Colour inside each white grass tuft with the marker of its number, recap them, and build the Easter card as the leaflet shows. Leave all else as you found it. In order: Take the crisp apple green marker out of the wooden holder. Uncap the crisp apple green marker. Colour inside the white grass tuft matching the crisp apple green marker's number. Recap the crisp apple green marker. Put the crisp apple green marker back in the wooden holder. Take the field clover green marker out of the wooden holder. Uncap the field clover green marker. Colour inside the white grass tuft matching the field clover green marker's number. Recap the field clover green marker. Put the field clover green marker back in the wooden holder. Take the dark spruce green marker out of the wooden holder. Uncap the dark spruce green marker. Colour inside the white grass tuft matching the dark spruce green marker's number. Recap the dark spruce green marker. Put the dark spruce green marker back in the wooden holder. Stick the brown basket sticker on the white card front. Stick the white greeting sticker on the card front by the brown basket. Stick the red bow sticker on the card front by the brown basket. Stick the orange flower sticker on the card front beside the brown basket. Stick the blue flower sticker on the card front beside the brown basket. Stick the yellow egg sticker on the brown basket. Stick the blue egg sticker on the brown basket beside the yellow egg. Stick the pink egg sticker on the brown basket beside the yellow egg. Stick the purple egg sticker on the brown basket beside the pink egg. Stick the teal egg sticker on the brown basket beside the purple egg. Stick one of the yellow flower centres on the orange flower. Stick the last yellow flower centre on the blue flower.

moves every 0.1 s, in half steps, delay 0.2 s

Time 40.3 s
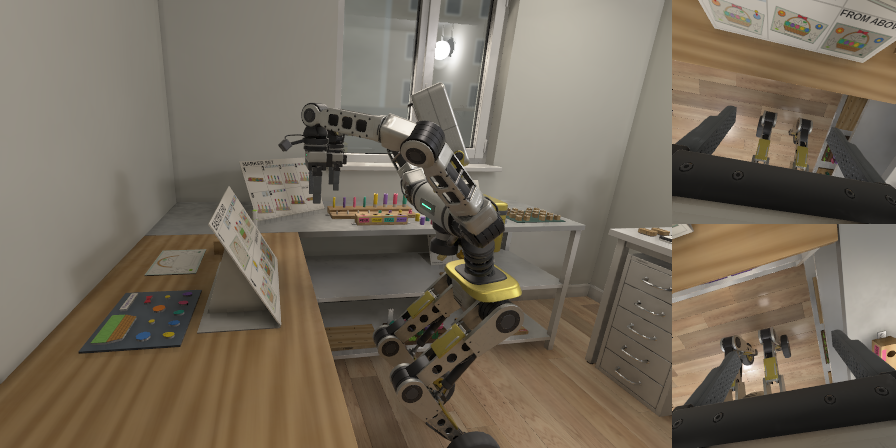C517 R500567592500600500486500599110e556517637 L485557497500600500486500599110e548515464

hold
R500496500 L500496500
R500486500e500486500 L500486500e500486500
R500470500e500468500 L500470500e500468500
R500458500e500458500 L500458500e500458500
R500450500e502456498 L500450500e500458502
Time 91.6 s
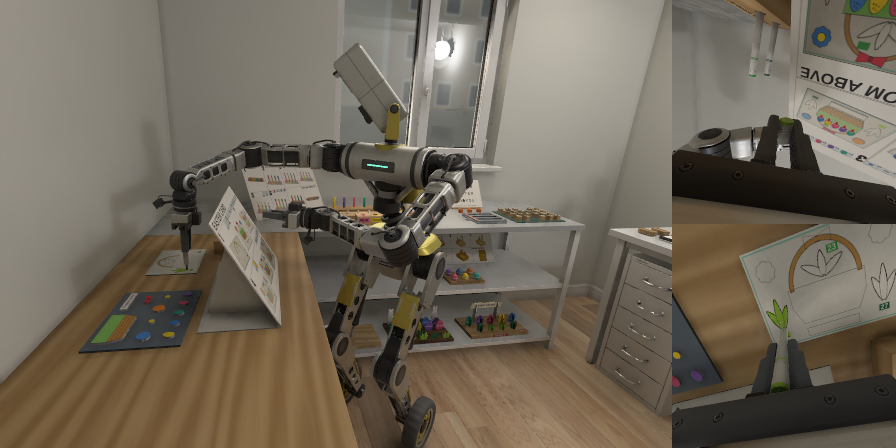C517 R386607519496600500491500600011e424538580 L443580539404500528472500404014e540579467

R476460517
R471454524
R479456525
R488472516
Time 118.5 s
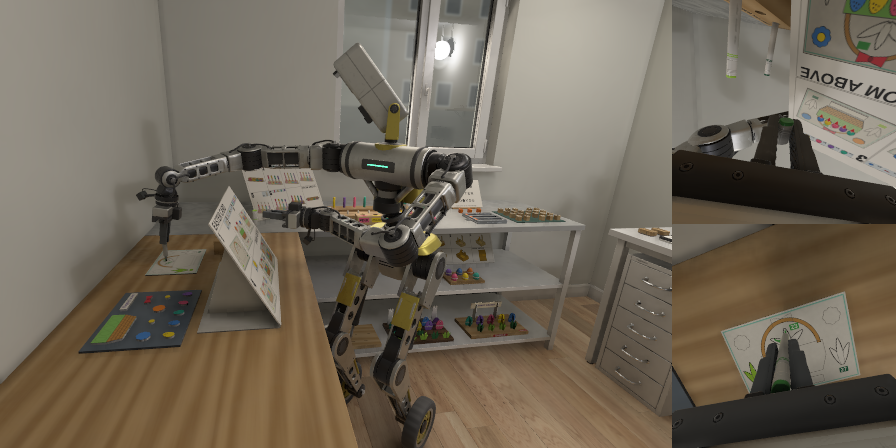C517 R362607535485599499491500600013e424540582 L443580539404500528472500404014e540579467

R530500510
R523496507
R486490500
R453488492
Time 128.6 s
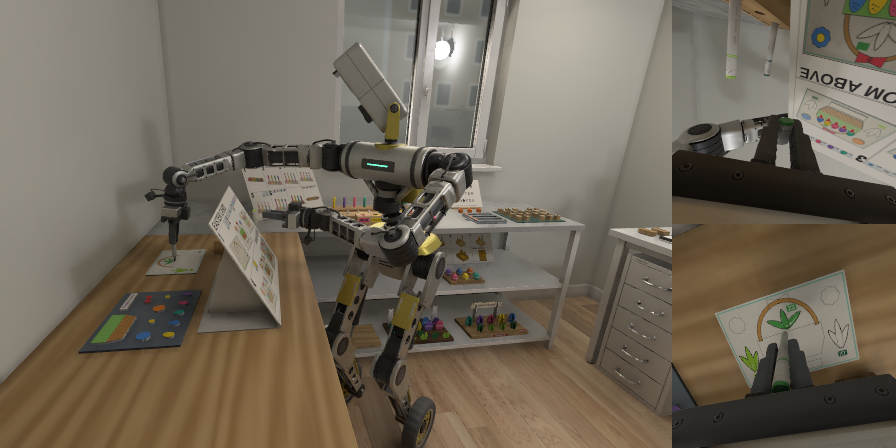C517 R369606534488599499491500600012e424539586 L443580539404500528472500404014e540579467

R498458458
R500474468
hold
hold
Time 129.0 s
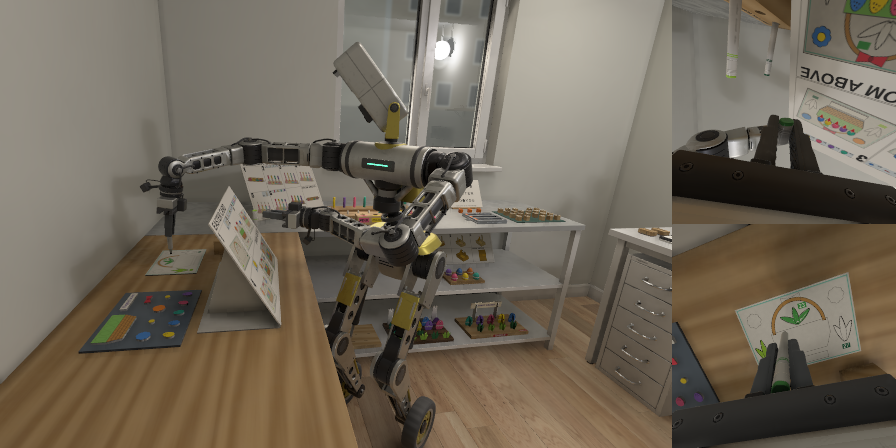C517 R368597527488599499491500600012e424535580 L443580539404500528472500404014e541579467

R500500500
hold
R498502502
R495506511
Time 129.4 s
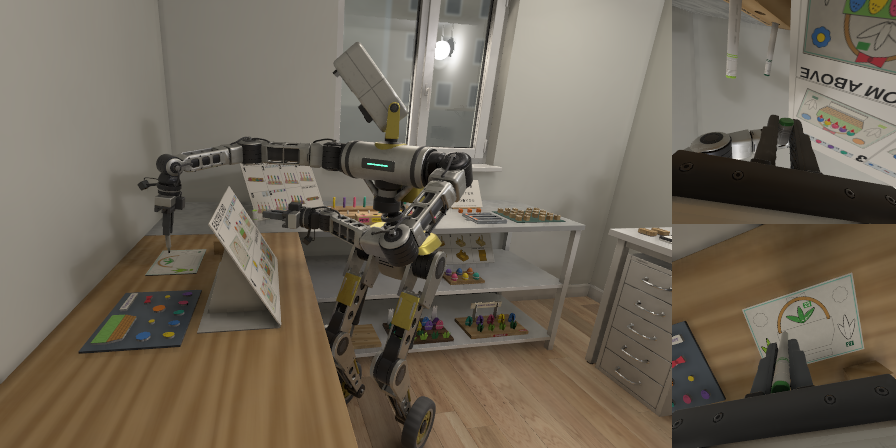C517 R368597527488599499491500600012e424535580 L443580539404500528472500404014e541579467

R491514521
R488522532
R485526538
R483526541
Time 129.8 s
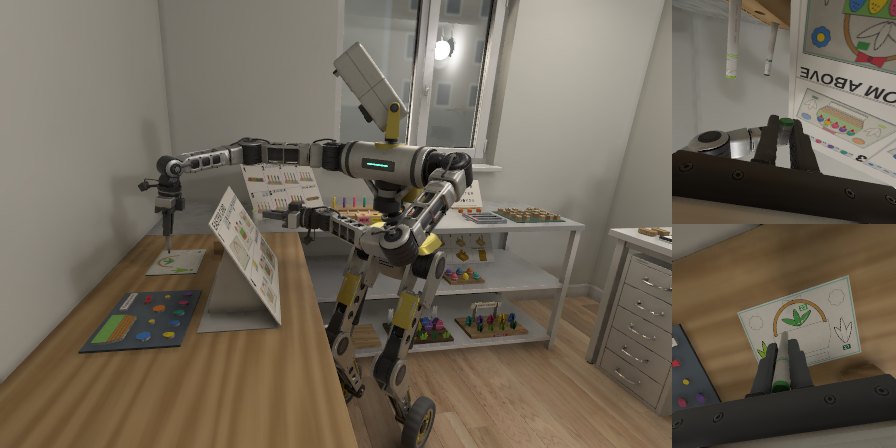C517 R366599531488599499491500600012e424536582 L443580539404500528472500404014e541579467

R483522539
R488518530
R492516519
R497518508500500498500
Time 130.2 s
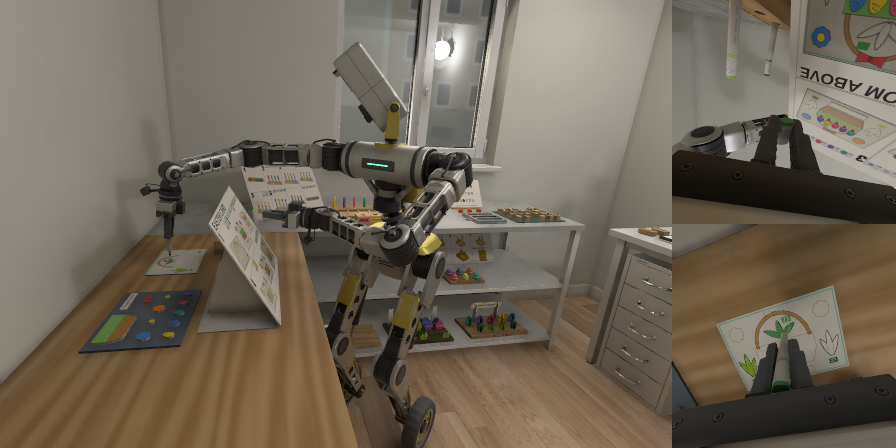C517 R363604539488599499491500600012e424538585 L443580539404500528472500404014e541579467

R504518497499500496500
R512510486
R517504480
R517504478
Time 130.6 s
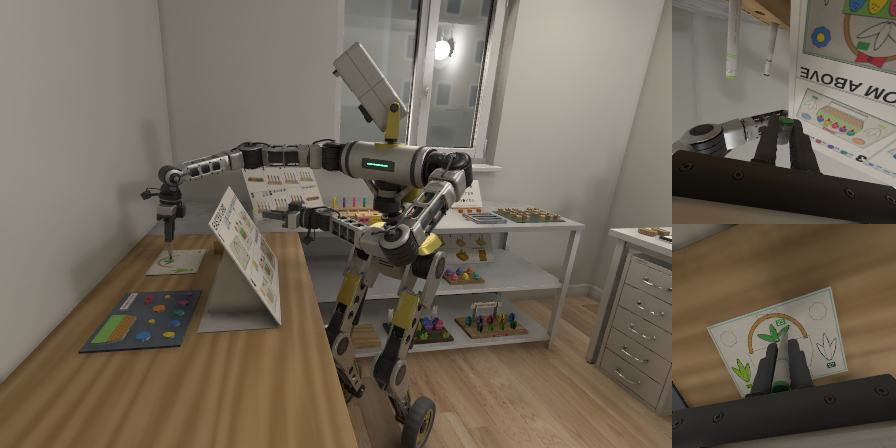C517 R364607539489599499491500600012e424539585 L443580539404500528472500404014e541579467

R515502478
R515498476
R510488487
R502470518
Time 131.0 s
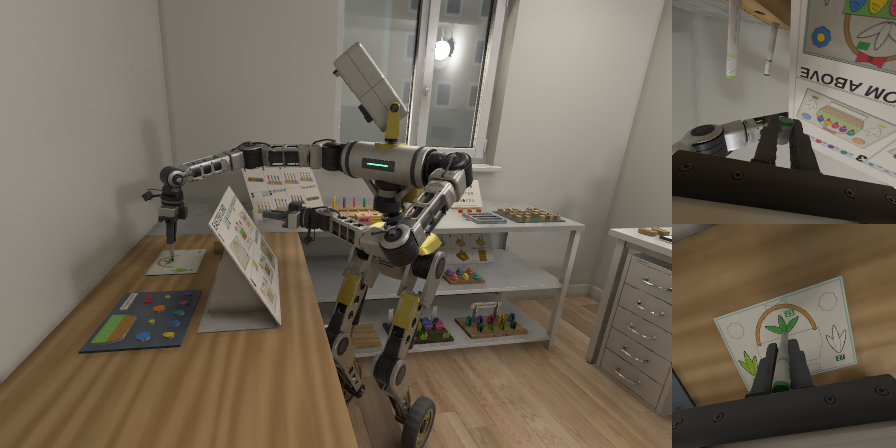C517 R367607534489599499491500600012e424539584 L443580539404500528472500404014e541579467

R494458545
R485454556
R482462545
R489480524
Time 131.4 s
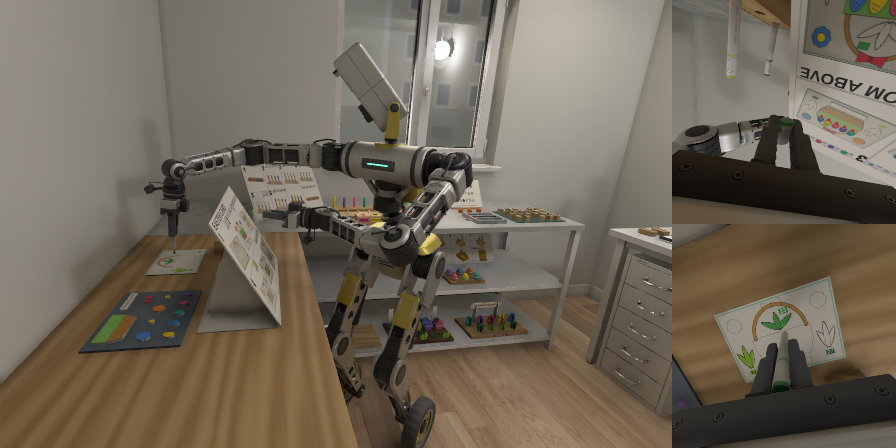C517 R366599542489599499491500600012e425536590 L443580539404500528472500404014e541579467

R497494506
hold
hold
R502498500
R504486497500496500500
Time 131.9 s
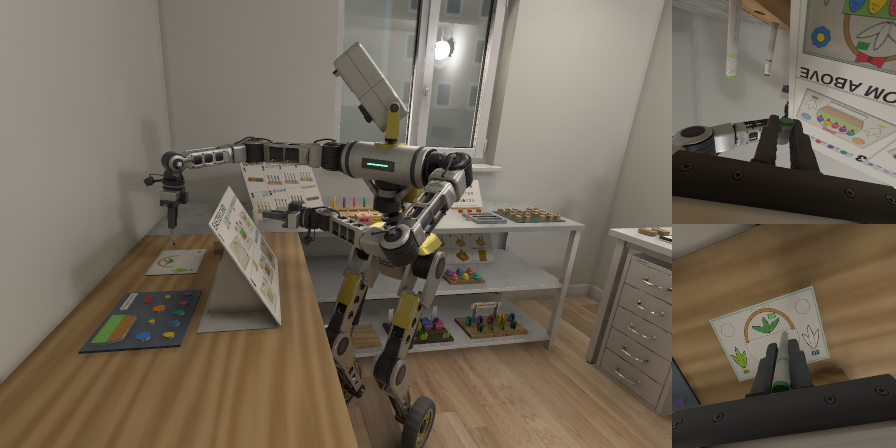C517 R364597545489599499491500600012e425536592 L443580539404500528472500404014e541579467

R507468493500490500500
R517442488500480500500
R526422484500472502500
R534412481499468504500
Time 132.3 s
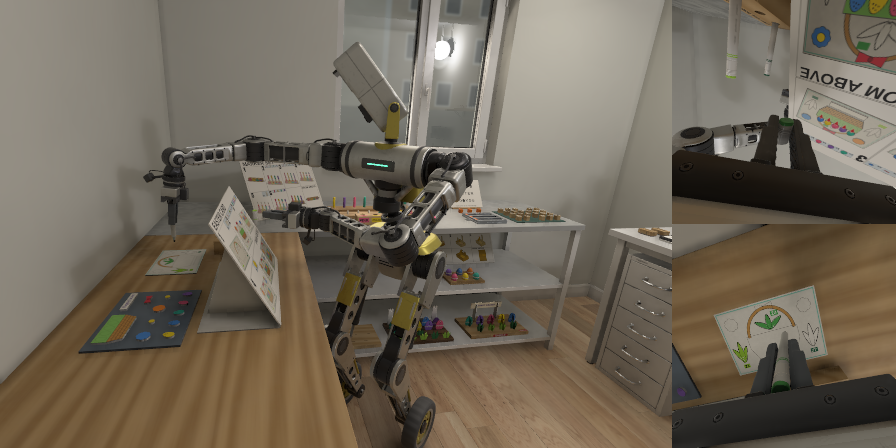C517 R366590543489599498483500599012e425534593 L443580539404500528472500404014e541579467

R539410477499468508500
R545412476499470510500
R549414475498470512500e509476521
R553418475496472513500
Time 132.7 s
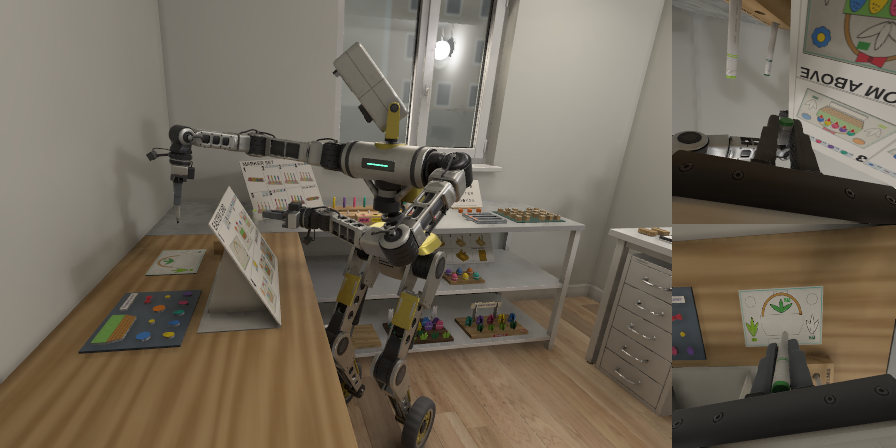C517 R375570538484599494460499592012e427529598 L443580539404500528472500404014e541579467

R559422474496472515500
R563424475496472517500
R568428477496474517500
R574434478496474515500
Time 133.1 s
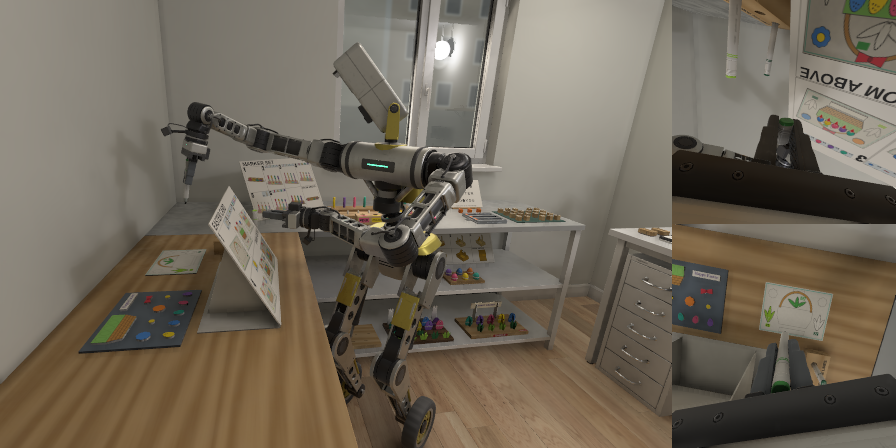C517 R387553533475596487442496581012e429526602 L443580539404500528472500404014e540579467

R578440480496474515500
R584446483498474512500
R589456486499474510500
R596472491501472506500
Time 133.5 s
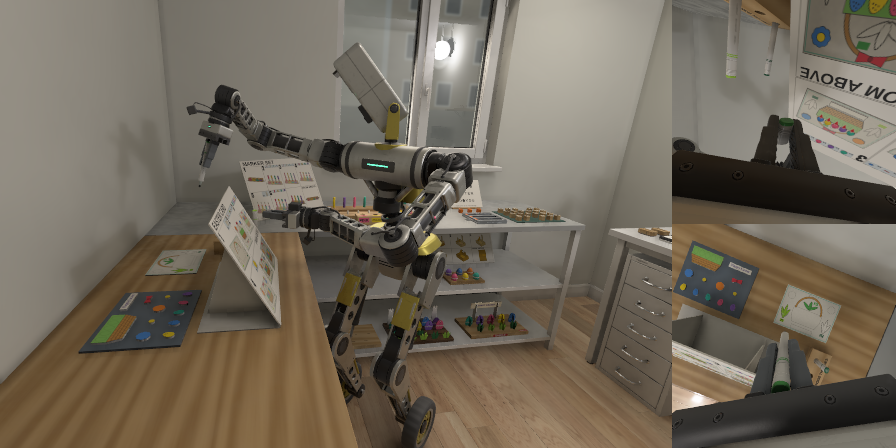C517 R404539529467592479428490569012e430523603 L443580539404500528472500404014e540579467

R599486499504470501500e505488505
R598506507507470495500e505492507
R593524516513472488500e503498508
R582538523516474482500
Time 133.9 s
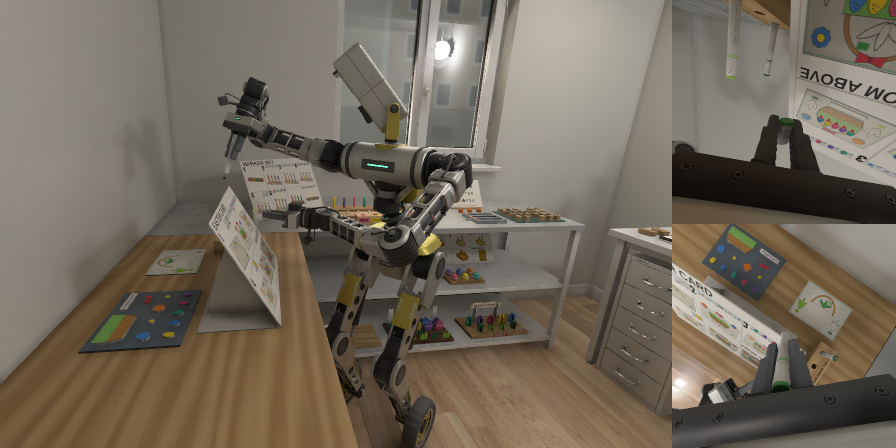C517 R425536528470592474415487551012e431521604 L443580539404500528472500404014e540579467

R572548527519478479500
R560556530519480477500
R548558530519482477500
R535556524514488482500
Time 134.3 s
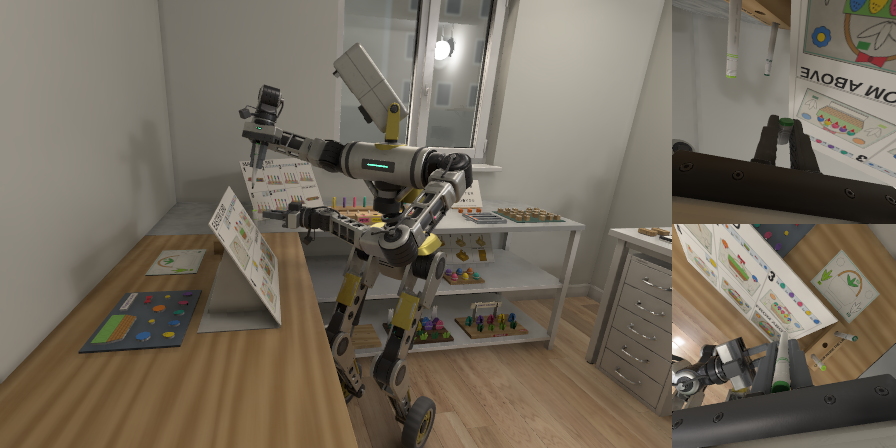C517 R441546534486598483406493534012e431523606 L443580539404500528472500404014e540579467

R522550515509492489500
R511538507505496493500
R502524502
R500512500
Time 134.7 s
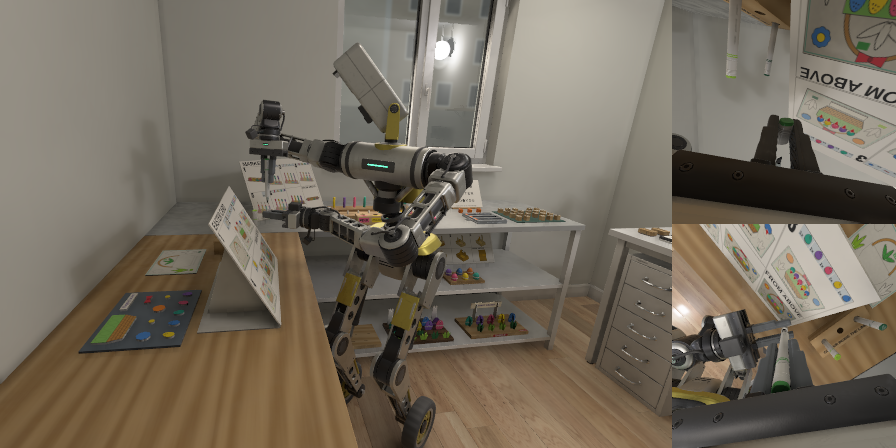C517 R446556538497599490404500528012e431527609 L443580539404500528472500404014e540579467

hold
hold
hold
R500510500
R500518502
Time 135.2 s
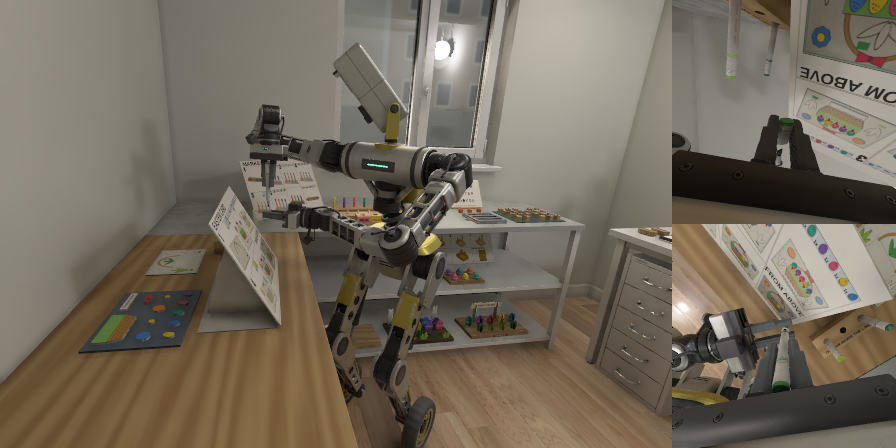C517 R447558538497599490404500528012e431527609 L443580539404500528472500404014e540579467

R500518502
R500514502
R503512504
R503510504
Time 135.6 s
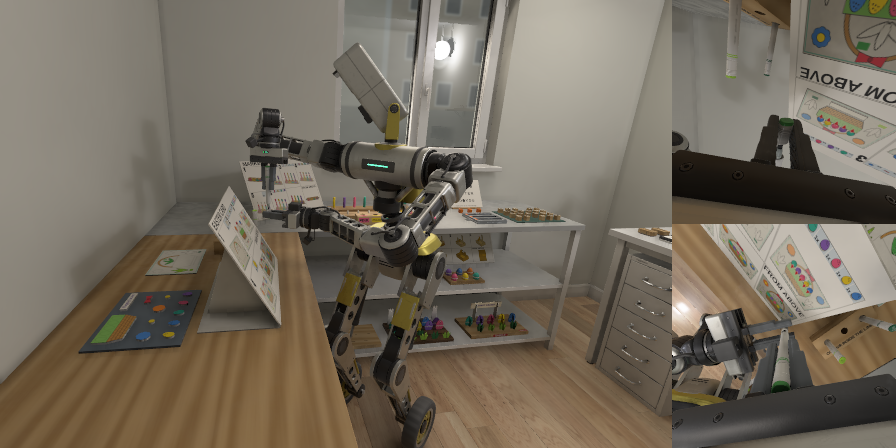C517 R447561538497599490404500528012e432529610 L443580539404500528472500404014e540579467

R502506500
R503504494
R499504492
R493504495
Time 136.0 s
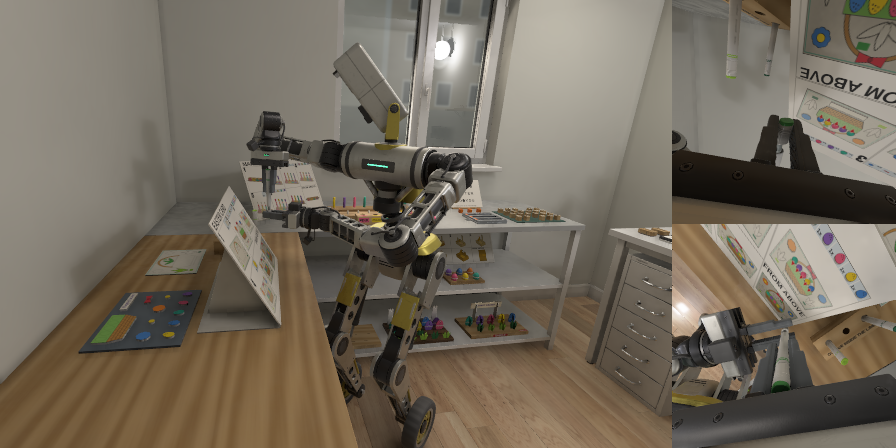C517 R447563538497599490404500528012e432529610 L443580539404500527473500404014e540579467

R492504503
R497504508
R503504508
R506502501
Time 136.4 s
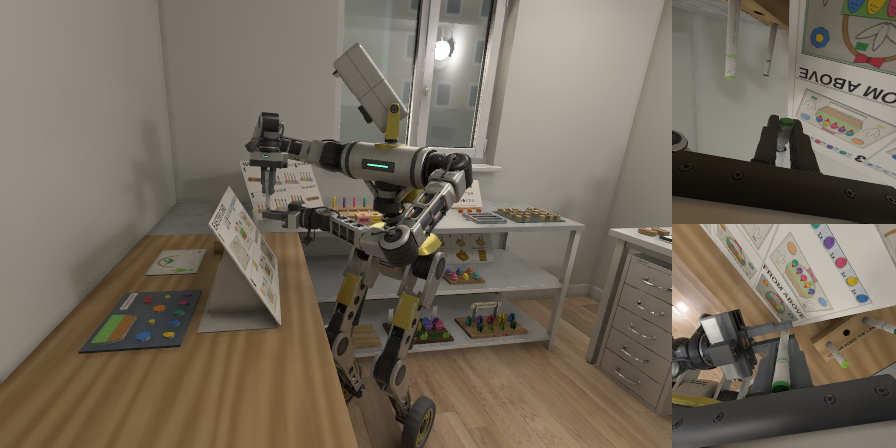C517 R446564538498599490404501528012e432530611 L443580539404500527473500404014e540579467

R505502495
R501502492
R495504495
R492502501
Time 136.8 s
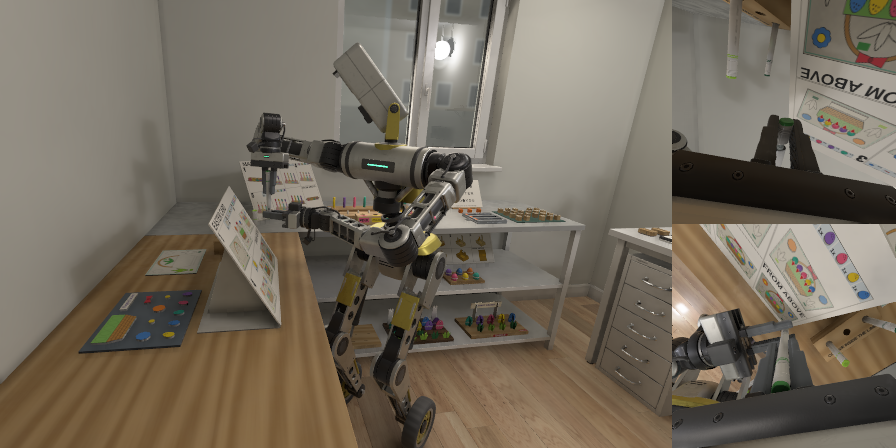C517 R447564538497599490404500528012e431529610 L443580539404500527473500404014e541579467

R495500507
R501500508
R506502503
R508502497
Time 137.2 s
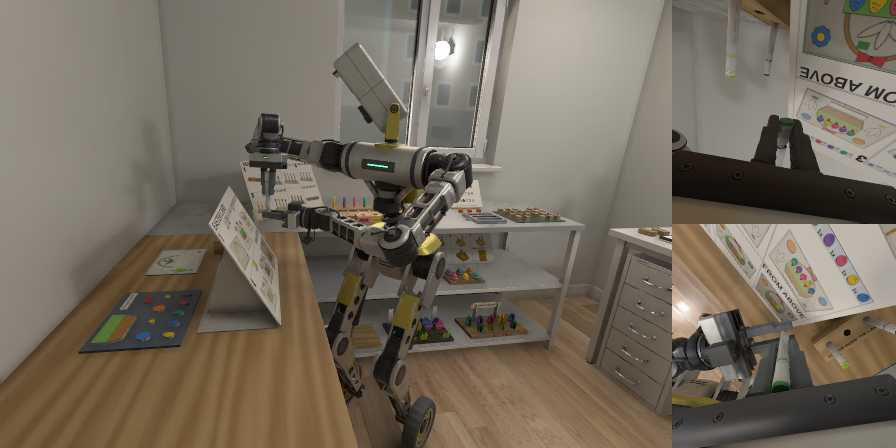C517 R446564538498599489404501528012e432530612 L443580539404500528472500404014e540579467

R501502496
R498504498
R496508501
R498512500
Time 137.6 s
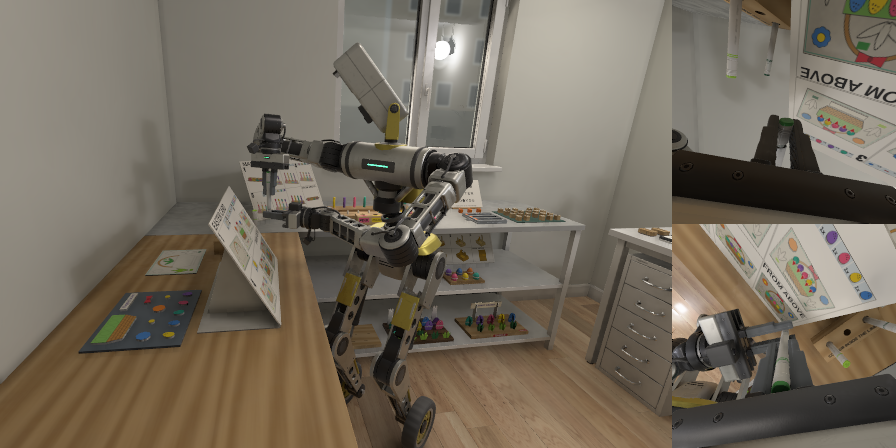C517 R447565538497599490404500528012e432530611 L443580539404500528472500404014e540579467

R500514500
R500516500
R500514502
R500510502
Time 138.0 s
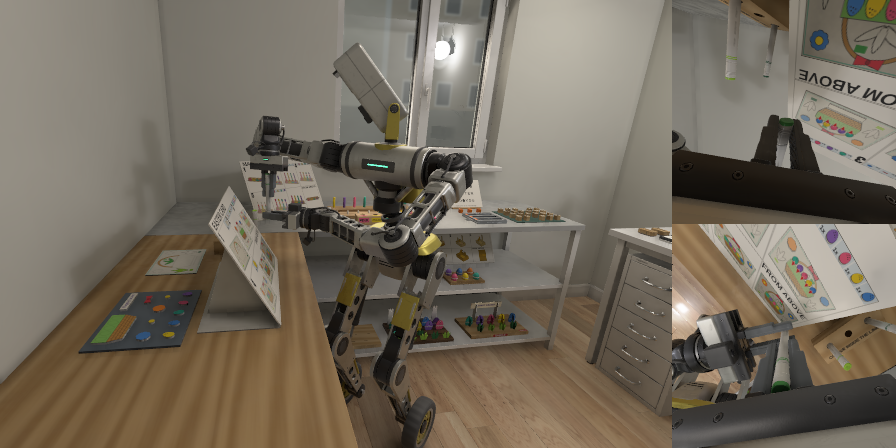C517 R447566538497599489404500528012e432530611 L443581539404501527473500404014e540579467

R500500502
R500492500
R500492500
R500496500 L500500500500500500500
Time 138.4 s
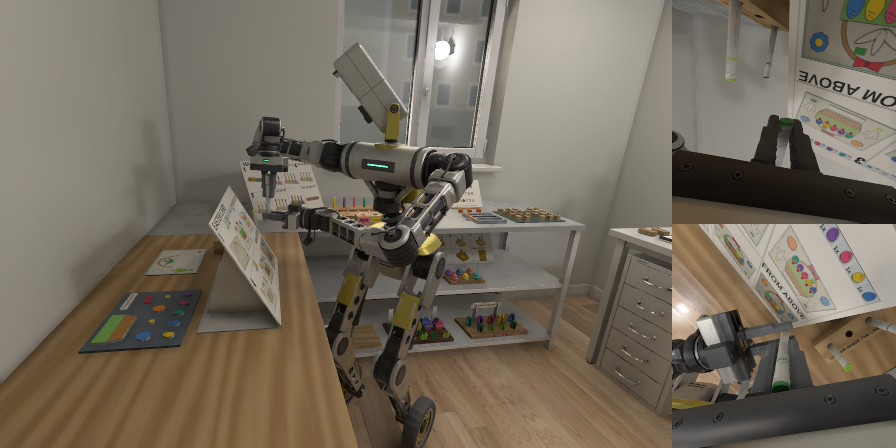C517 R447566538497599489404500528012e432530611 L443580539404500527473500404014e540579467

hold
R500500500
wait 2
R500500500 L502504500500500500520
hold
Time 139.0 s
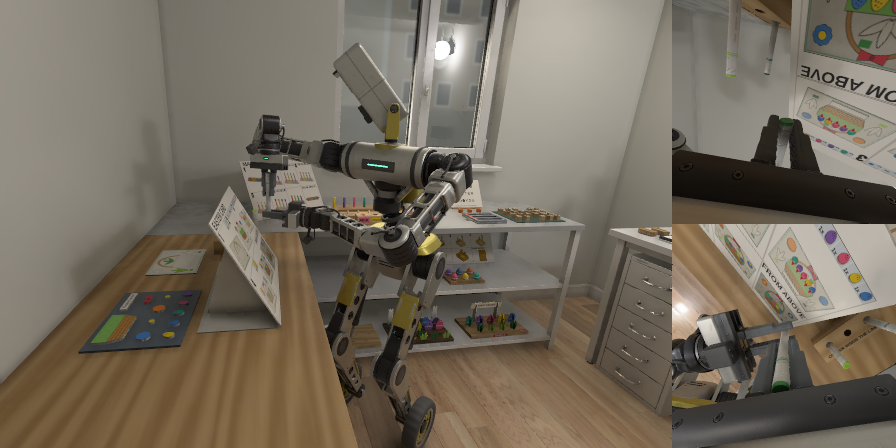C517 R447565538497599490404500528012e432530611 L443580539404500527473500404014e540579467

L500502500
hold
R500496500
R500490500
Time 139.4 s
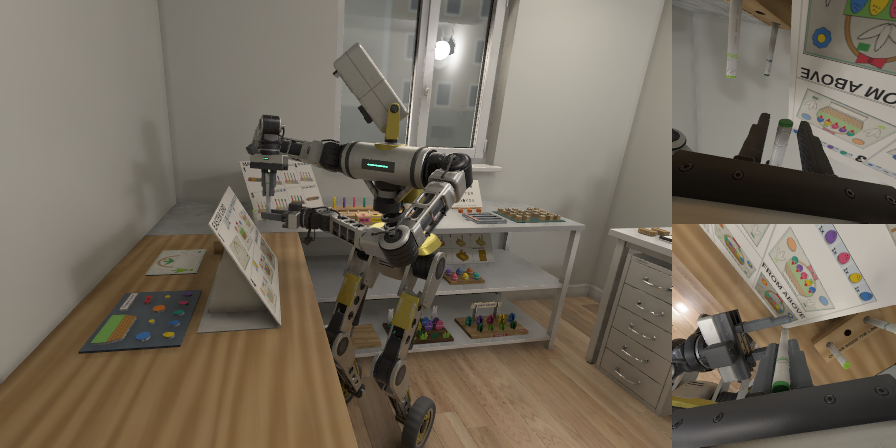C517 R447565538497599490404500528012e432530611 L443580539404500527473500404034e540580467

R500474500
R498456500e499480496
R491452507500506500500e502482500
R480462519500514500500
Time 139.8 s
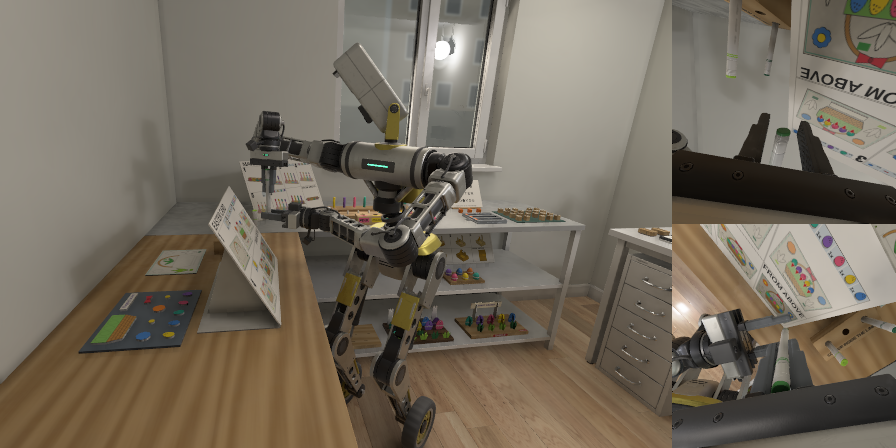C517 R446560538497599490404500528012e432528610 L443580539404500527473500404034e540580467

R466488531500522500500
R453516541500528500500 L500500500
R446538548502534500500
R444550550502536500500
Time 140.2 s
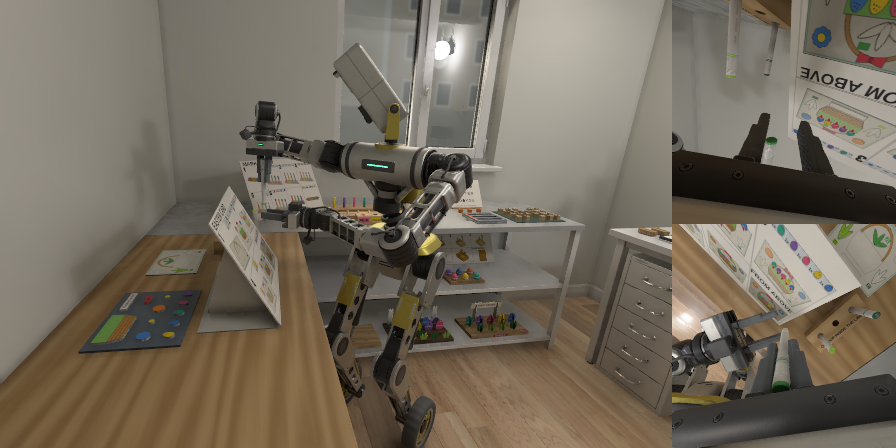C517 R440557544496599490409501542012e434530616 L443580539404500527473500404034e540580467

R442556550500536502500
R442562550500534502500
R444566550500534500500
R448570547500534500500
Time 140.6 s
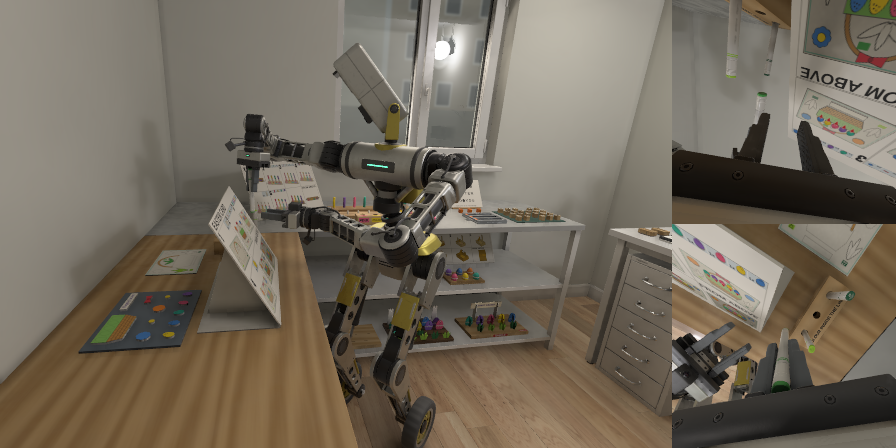C517 R427569555493599492424500564012e442538626 L443580539404500527473500404034e540579467

R453568541500528502500
R464562533500522502500e525516523
R477550521500514500500
R489534510500508500500
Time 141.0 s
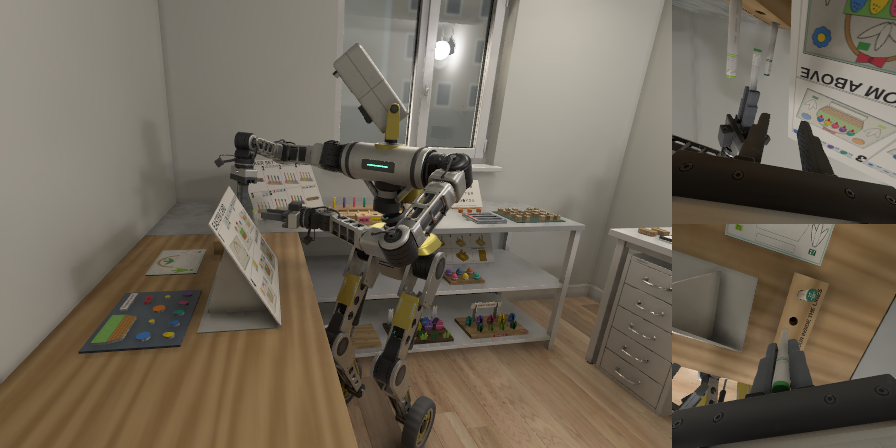C517 R417583564492599494439500579012e448542633 L443580539404500527473500404034e540579467

R496518503
R500506500
hold
hold
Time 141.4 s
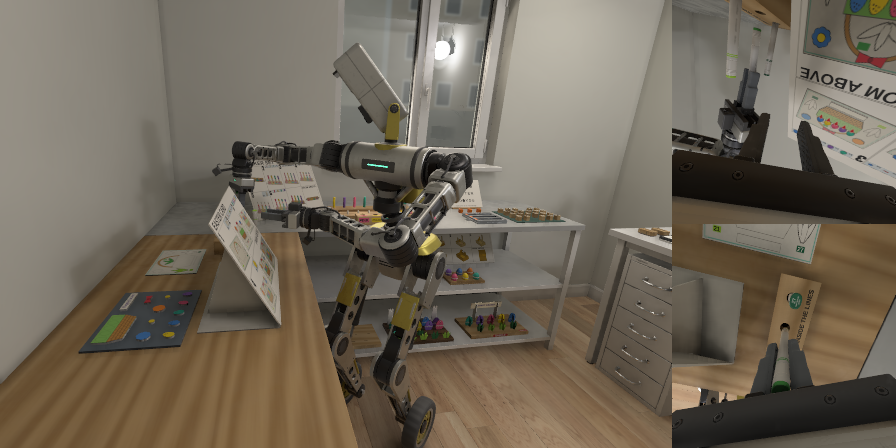C517 R416588565492599494442500581012e449542634 L443580539404500527473500404034e540579467

hold
R500506500
R500516500
R500526500
R500532500
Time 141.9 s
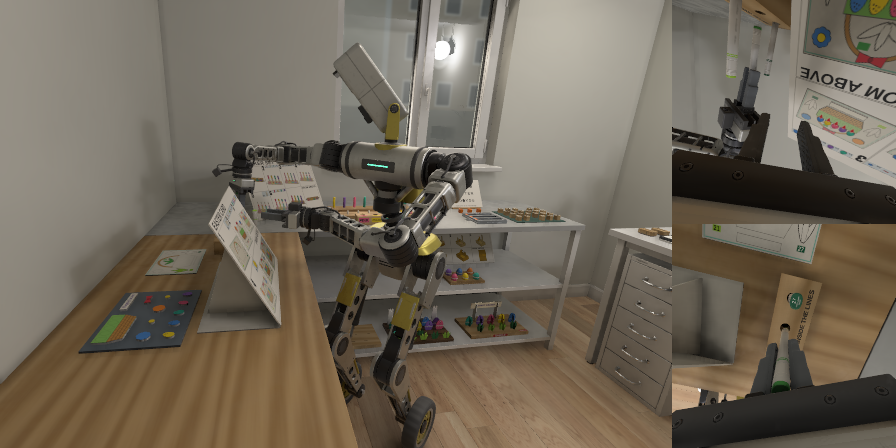C517 R416590565492599494442500581012e449542634 L443580539404500527473500404034e540579467

R500536500
R500540500
R500540498
R500540500
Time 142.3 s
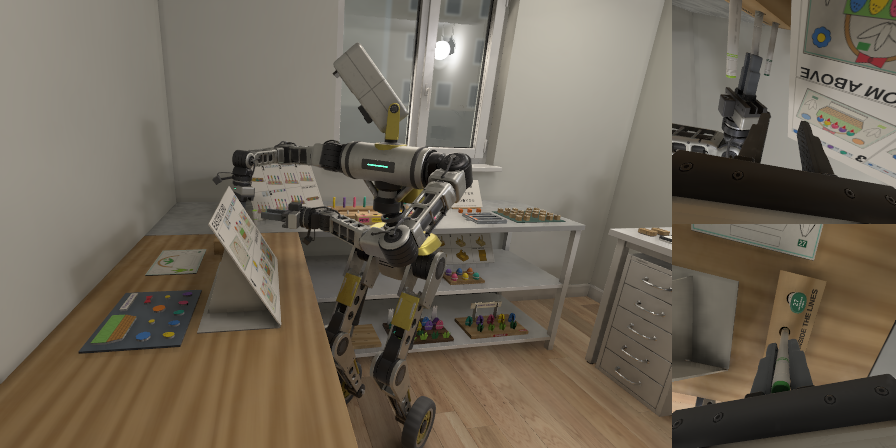C517 R416598565492599494442500581012e450542634 L443580539404500527473500404034e540579467

R500530500
R500516500
R500506500
R500502500
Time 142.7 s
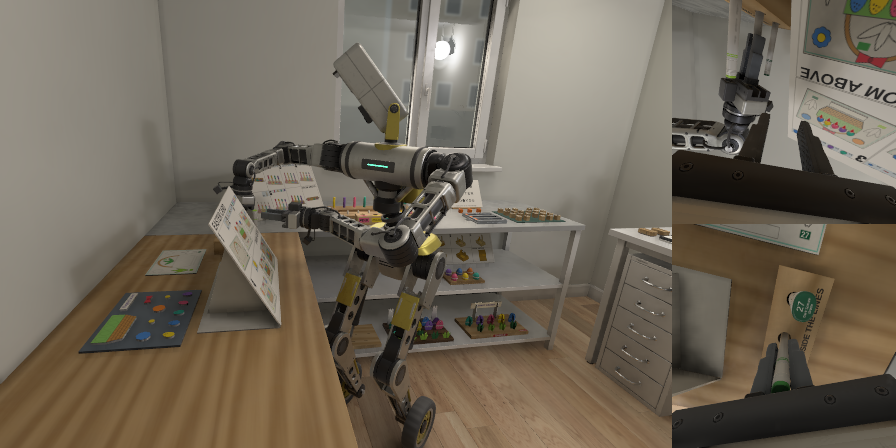C517 R416604565492599494442500581012e449541634 L443580539404500527473500404034e540579467

hold
hold
R500500500500500500520
hold
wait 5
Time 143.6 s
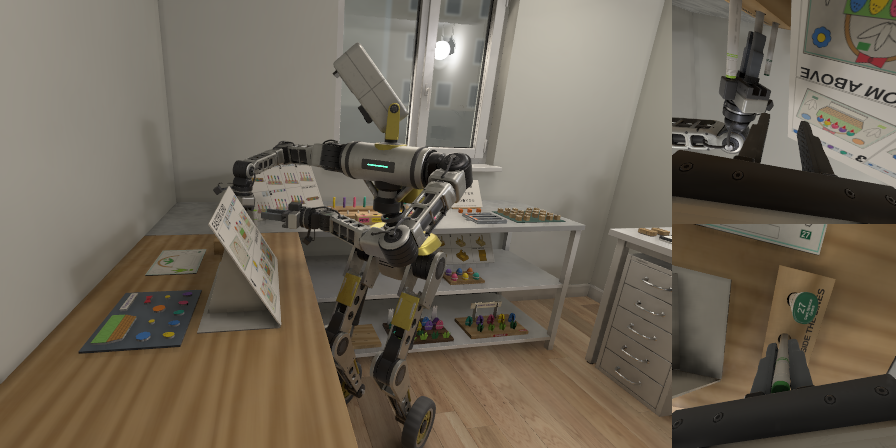C517 R416604565492599494442500581017e449541634 L443580539404500527473500404034e540579467

hold
R500496500
R500488500e502506502
R500472500e504512503
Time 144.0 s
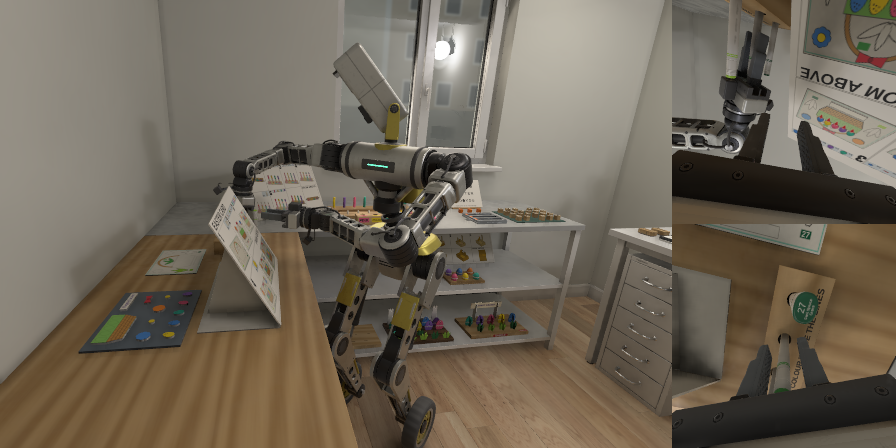C517 R416604565492599494442500581032e449541634 L443580539404500527473500404034e540579467

R500454500e502506502
R500438500
R500428500
R494428499
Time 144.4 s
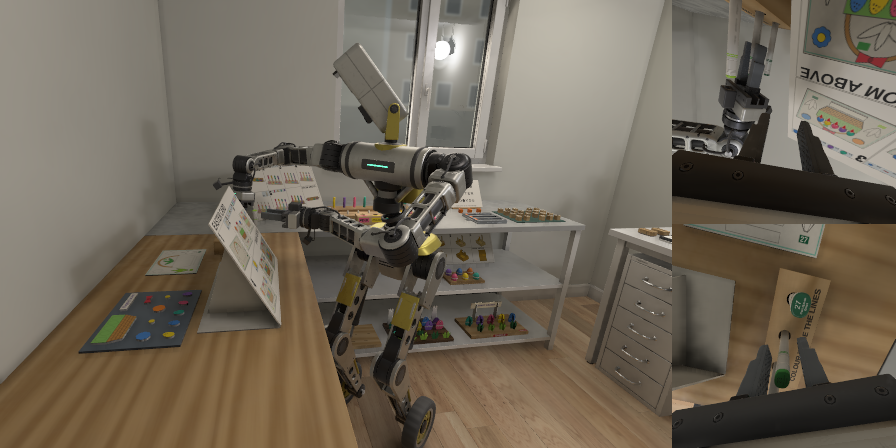C517 R416597565491599494442500581032e450543635 L443580539404500527473500404034e540580467

R481438496
R465458493498500502500
R446478491497500504500
R444494491
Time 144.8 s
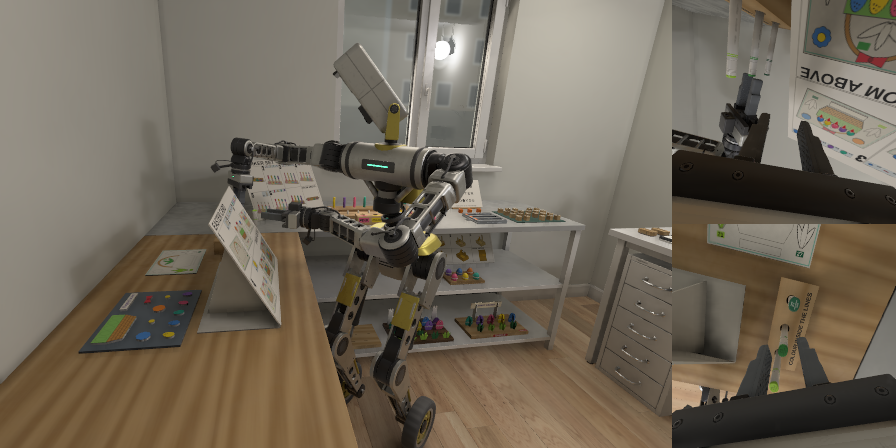C517 R413582565491599494442500581032e447541632 L443580539404500527473500404034e540580467

R457500494498500502500
R473502495
hold
hold
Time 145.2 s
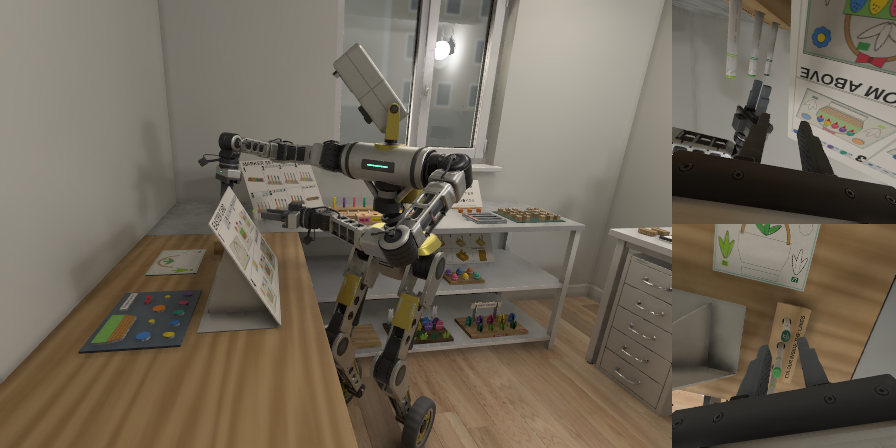C517 R403581563489599492442500581032e444540629 L443580539404500527473500404034e540580467

R500500500
hold
R500506500
R500520500
R500538500
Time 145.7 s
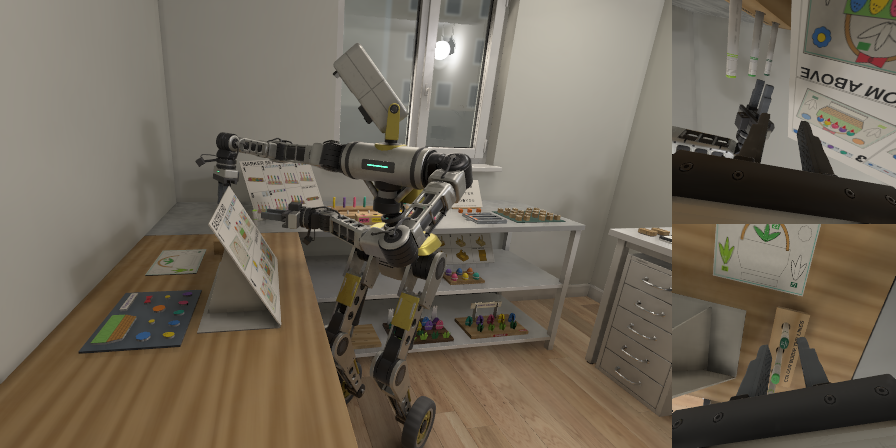C517 R402581563489599492442500581032e444539629 L443580539404500527473500404034e540580467

R500554500
R500564500
R500568500
R500560500
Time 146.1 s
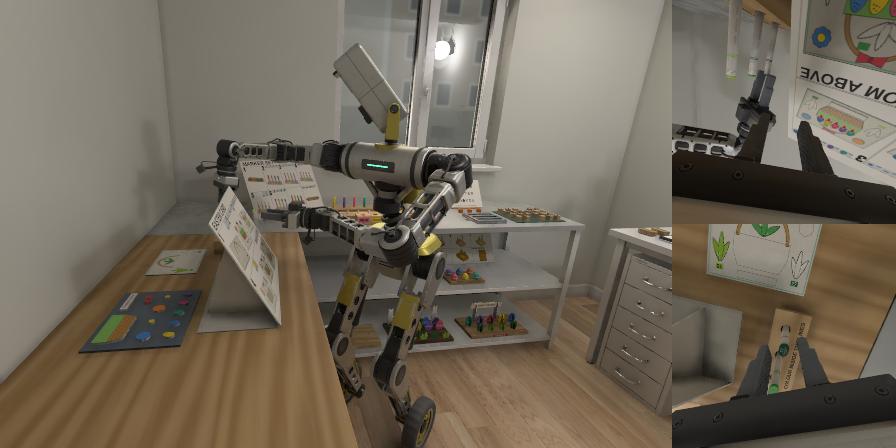C517 R402590563489599492442500581032e444540630 L443580539404500527473500404034e540580467

R500548500e502506498
R500532500
R500518498
R502510500
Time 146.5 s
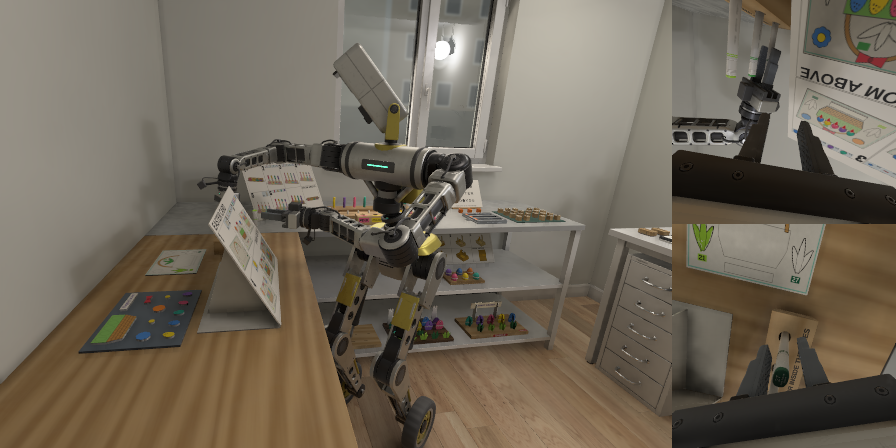C517 R402602563489599492442500581032e444540629 L443580539404500527473500404034e540580467

hold
hold
R500500500500500500468
hold
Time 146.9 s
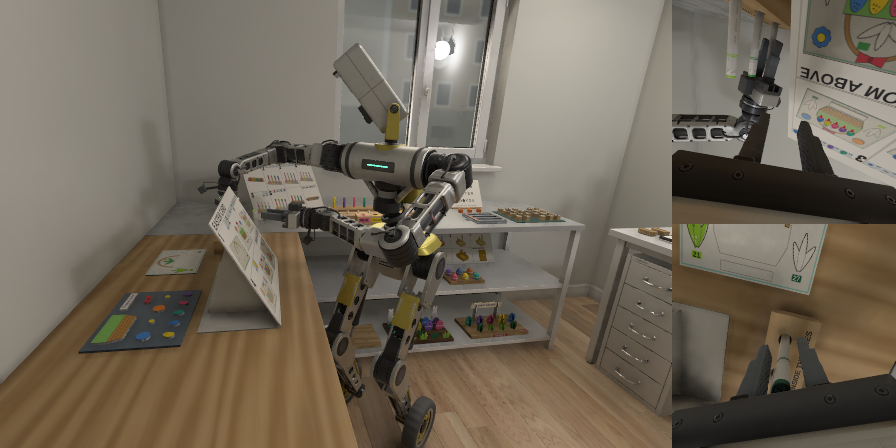C517 R402604563489599492442500581032e444540629 L443580539404500527473500404034e540580467

hold
hold
hold
hold
